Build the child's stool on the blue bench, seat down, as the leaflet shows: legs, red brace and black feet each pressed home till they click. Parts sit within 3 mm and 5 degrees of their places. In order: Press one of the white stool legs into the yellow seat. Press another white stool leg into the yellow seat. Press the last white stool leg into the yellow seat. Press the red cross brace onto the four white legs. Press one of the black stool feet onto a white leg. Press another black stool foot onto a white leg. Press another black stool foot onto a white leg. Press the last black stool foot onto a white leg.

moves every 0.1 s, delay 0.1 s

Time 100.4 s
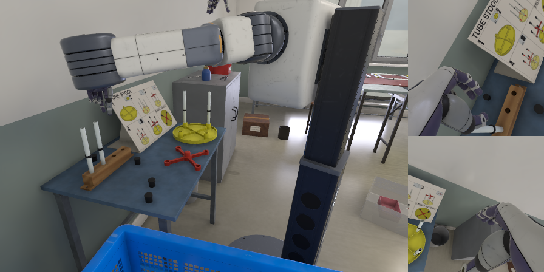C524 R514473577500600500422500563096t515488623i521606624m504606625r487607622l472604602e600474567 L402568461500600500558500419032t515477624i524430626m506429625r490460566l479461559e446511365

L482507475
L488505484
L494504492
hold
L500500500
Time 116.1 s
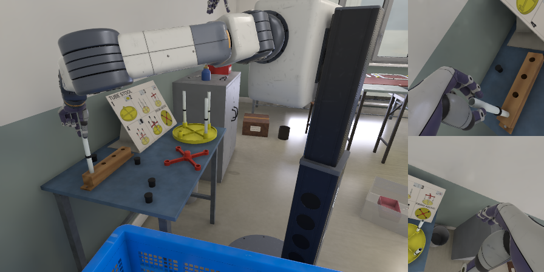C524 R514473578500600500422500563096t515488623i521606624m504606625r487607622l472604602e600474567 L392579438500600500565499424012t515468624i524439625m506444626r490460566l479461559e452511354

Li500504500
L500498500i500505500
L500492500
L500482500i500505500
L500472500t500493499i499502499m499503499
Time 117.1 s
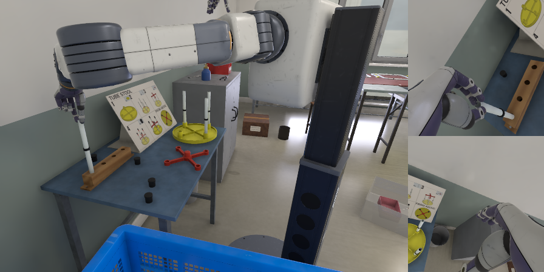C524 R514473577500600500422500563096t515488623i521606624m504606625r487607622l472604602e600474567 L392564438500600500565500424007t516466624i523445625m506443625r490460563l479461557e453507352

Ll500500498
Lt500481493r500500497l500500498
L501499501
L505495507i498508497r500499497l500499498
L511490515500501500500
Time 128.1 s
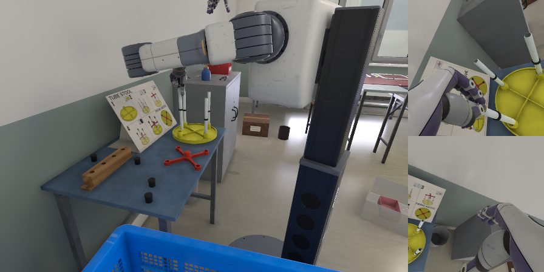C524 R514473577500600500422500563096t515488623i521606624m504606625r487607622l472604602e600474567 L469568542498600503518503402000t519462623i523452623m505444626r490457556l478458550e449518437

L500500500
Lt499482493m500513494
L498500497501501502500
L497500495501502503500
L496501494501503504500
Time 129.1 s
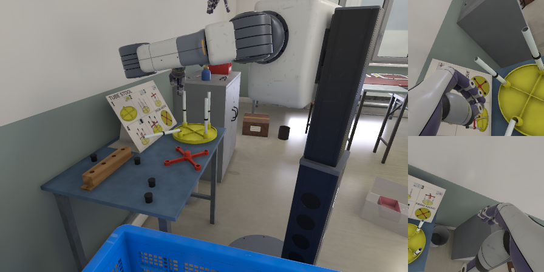C524 R514473577500600500422500563096t515488623i521606624m504606625r487607622l472604602e600474567 L468568540493600505514506401000t516458623i524450624m506453622r490457556l478458550e448518435

Lm499505498
Lt501484493i497509496
Lt500488496i497507498m499502500r500499499l500499499
Lt500492497i499502500m500503498
Lt499508502i501485504m500508489r499500500
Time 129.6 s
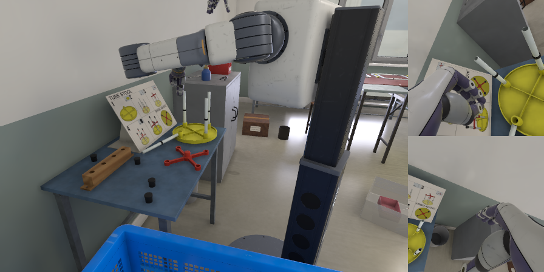C524 R514473577500600500422500563096t515488623i521606624m504606625r487607622l472604602e600474567 L467568540493600505514506401000t516458623i523450625m505453623r490457555l478458550e448518435

Lt498532504i499464504m500510471r500500503l500501501
Lt497546502i496452499m500505459r500504505l501501503
Lt499542499i492460495m501497467r500501507l501503509
Lt501528496r500502508
Li495491497
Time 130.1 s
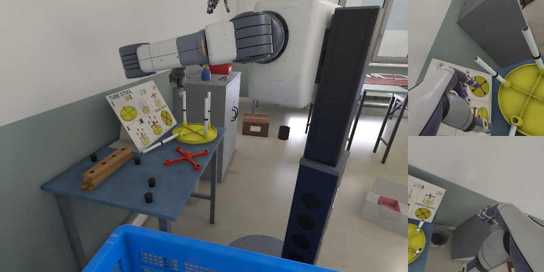C524 R514473577500600500422500563096t515488623i521606624m504606625r487607622l472604602e600474567 L467568540493600505514506401059t514503625i518399625m506460579r490459561l479460555e448518435

Lm500498497r500501503
Ll500500501
Lt500498501i500502501r500500501
L499507499500498499500t500486502i500512502
L497517497500496498500t500489502
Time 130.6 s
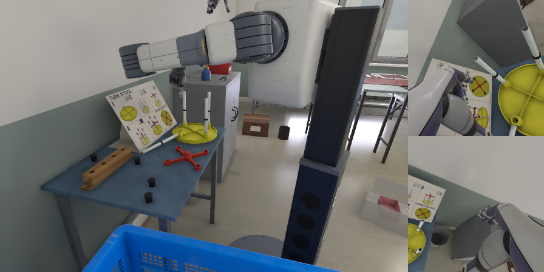C524 R514473577500600500422500563096t515488623i521606624m504606625r487607622l472604602e600474567 L467568540493600505514506401070t515511623i515395624m506457575r490460566l478461559e448519435

L494528495501492497500t500488501i500514501
L492534494502488495500i500511500
L492537493502484493500i500511500
L492536493502482492500t500499498i500510499
L492536493502481492500t500498498i500511500e507525493
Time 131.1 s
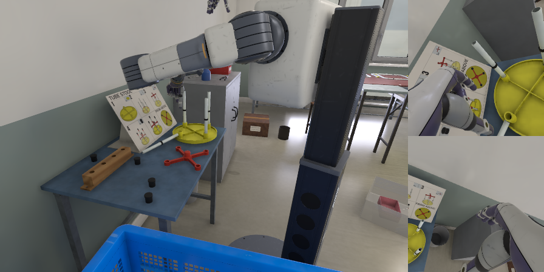C524 R514473577500600500422500563096t515488623i521606624m504606625r487607622l472604602e600474567 L465583537500600506533506406044t515496626i515416626m506457575r490460566l478461559e449530431

L493536493502480492500t500493499i500505500e508524493
L493536493502481493500t500489500i500504500e509524494
L492538493502481492500t500489500i500502500e511526495
L492539493502483493500t499500500i500503500e511525494
L492538493502485494500t500496500i501509499m500500498r500500499l501500499e511523494
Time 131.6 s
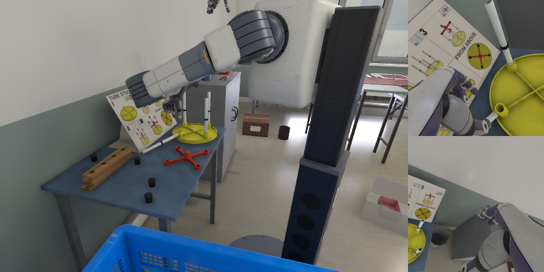C524 R514473578500600500422500563096t515488623i521606624m504606625r487607622l472604602e600474567 L461601534511599512562502422029t515485625i515425625m506457575r490460566l478461559e454542428

L494532494502490496500t500496500i500501500m500499500r500500499l501500500e509518496
L495524495501494498500t500495500r499500500
L497514497t500497500r500500501l500500501
hold
hold
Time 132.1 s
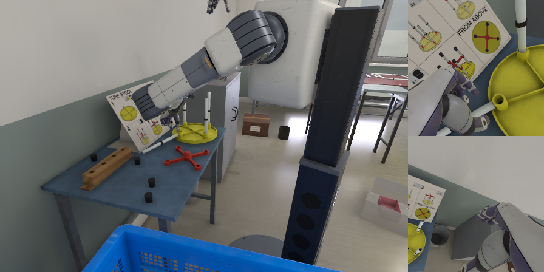C524 R514473577500600500422500563096t515488623i521606624m504606625r487607622l472604602e600474567 L459613532515598515572500430026t515482625i516426625m506456574r490460566l479461560e457548427

hold
L500513500t500494500i500505500
L499525500
L499526500t500494500i500505500
L499516501t500495500i499505500
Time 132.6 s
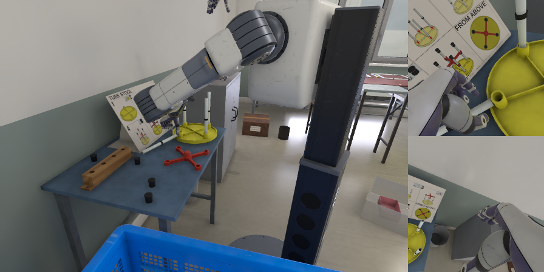C524 R514473577500600500422500563096t515488623i521606624m504606625r487607622l472604602e600474567 L459620532515598515572500430018t515476625i516430626m506456574r490460566l479461560e460551428

L500506500t500495500i499505500
L500502499t500495500i500506500
Lt500495500i501506500
Lt500495500i501506500
Lt500495500i501506500
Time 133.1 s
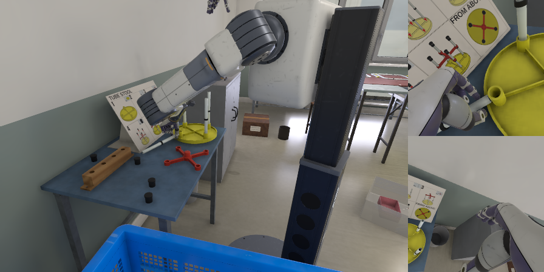C524 R514473577500600500422500563096t515488623i521606624m504606625r487607622l472604602e600474567 L459622532515598515572500430007t515469625i516438626m506456574r490460566l479461560e460552428

Lt499495500i500506500
Lt500497499i500504499m500500499r500500499
Lt501493497i501508497m500500497r500500497l500500498
hold
Lt501490498i502509498m500500497r500500497l501500497
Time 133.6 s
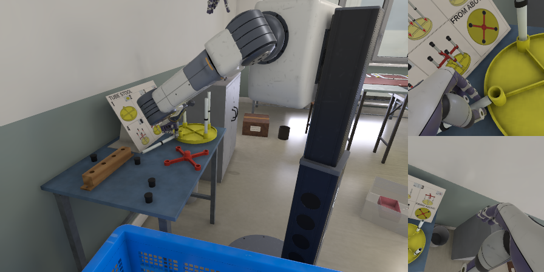C524 R514473577500600500422500563096t515488623i521606624m504606625r487607622l472604602e600474567 L458622532514598515572500430004t515468625i516441626m506456573r490460565l479461559e460552428

Li501509498m500500497r500500497
Lm500500497r500500497l501499498
Lm500500497r500500497l500500498
hold
Lm500500497r500499498l500500498
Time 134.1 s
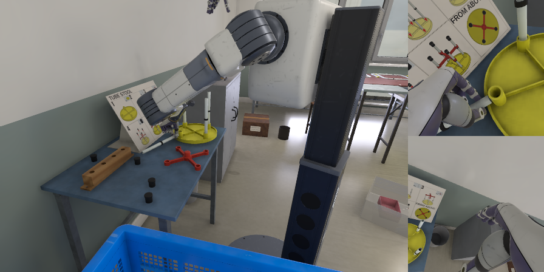C524 R514473577500600500422500563096t515488623i521606624m504606625r487607622l472604602e600474567 L458622532514598515572500430004t515467625i516441626m506456568r490460560l479461555e460552428

L500499500
L500497500
L499493500m500500499r500499499l500499499
L498488499
L497482497e491490496
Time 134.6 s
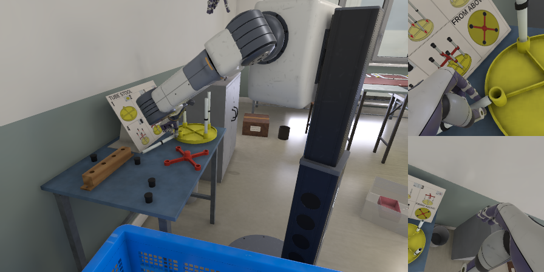C524 R514473578500600500422500563096t515488623i521606624m504606625r487607622l472604602e600474567 L458620532514598515572500430004t515467625i516441626m506455566r490458559l478459553e459551427

L496476496e489487494
L494471494e487485491
L492468491e486485488
L490467489e485484486
L487467487e485483485
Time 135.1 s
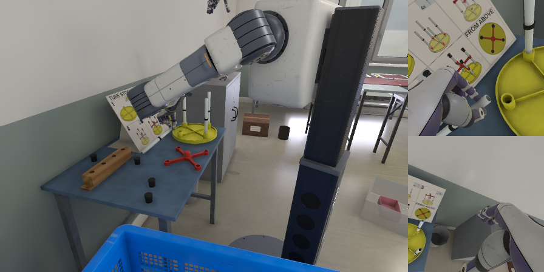C524 R514473578500600500422500563096t515488623i521606624m504606625r487607622l472604602e600474567 L455606528514598515572500430004t515467625i516441626m506455566r490458558l478459553e453544422

L486469486499500501500
L484470484497500502500
L484472483496501503500
L482474482496500503500
L481476480496500503500
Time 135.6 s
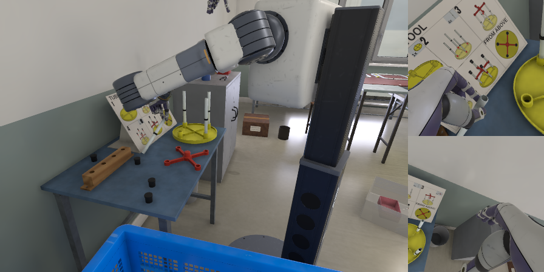C524 R514473578500600500422500563096t515488623i521606624m504606625r487607622l472604602e600474567 L447591520511599511572500430004t515467625i516441626m506455566r490458558l478459553e447536415

L480478479496500504500
L479481478496500504500e491483484
L478483478496500504500e491482483
L476486477496500503500
L476488475496500503500
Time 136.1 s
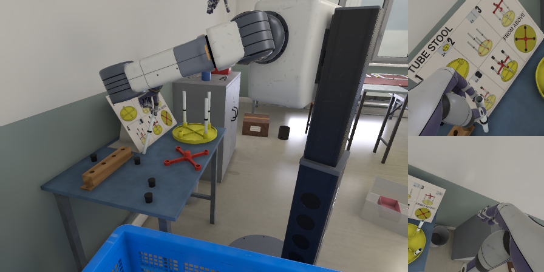C524 R514473578500600500422500563096t515488623i521606624m504606625r487607622l472604602e600474567 L436582509504600505572500430002t515466625i516442626m506455566r490458558l478459553e442528406

L475491474496500503500
L475494474496500503500
L479490478
L487480487499500501500
L494473494e496483494
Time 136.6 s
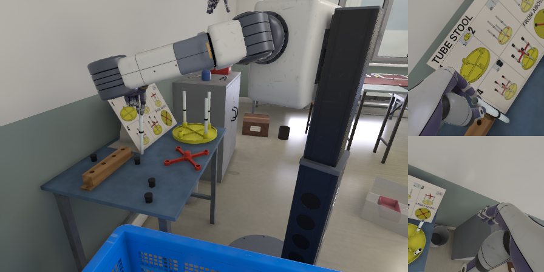C524 R514473577500600500422500563096t515488623i521606624m504606625r487607622l472604602e600474567 L425577498501600500572500430001t515465625i516443626m506455566r490458558l478459553e441523397

L498471499e497485498
L500476500e498489499
L501482500e499494500
L500489500e499496500
Le499497500
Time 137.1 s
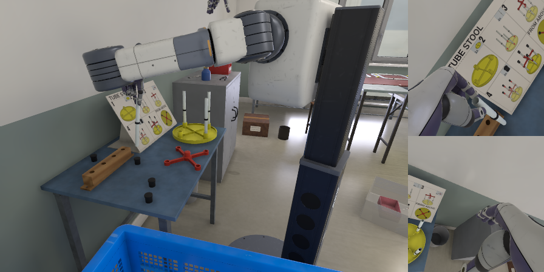C524 R514473578500600500422500563096t515488623i521606624m504606625r487607622l472604602e600474567 L425566497500600500572500430004t515467625i516441626m506455566r490458558l478459553e440518396

hold
hold
hold
L507499507500501500500
L514499515500503500500
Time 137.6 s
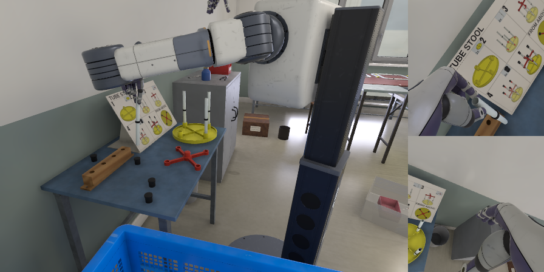C524 R514473577500600500422500563096t515488623i521606624m504606625r487607622l472604602e600474567 L426566498500600500571500430004t515467625i516441626m506455566r490458558l478459553e440518397

L524499525501507499500
L530499531502510498500
L535499536502514498500
L537498538503517498500e503501529
L538498539503519497500e504500530
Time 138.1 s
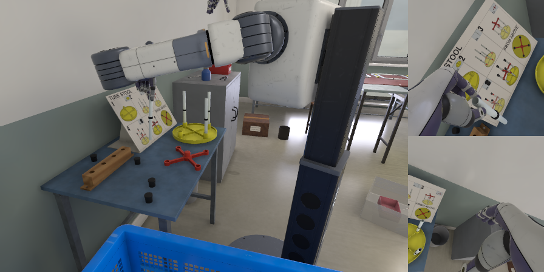C524 R514473578500600500422500563096t515488623i521606624m504606625r487607622l472604602e600474567 L441565514503600502557500418004t515467625i516441626m506455566r490458558l478459553e441520409

L538498539503519497500e505500530
L539498539503518497500
L539498539503516497500
L535500536502513497500
L529502531502509498500
